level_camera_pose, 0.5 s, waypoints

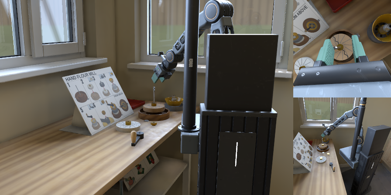R 63 283 1690, -42 72 55, 80 0 61, 42. Base. Camera 1274, 0 22 97, 100 0 0
R516571673458572555580500561042 B500500500

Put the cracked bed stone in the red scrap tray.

R512588667452567556576500565042
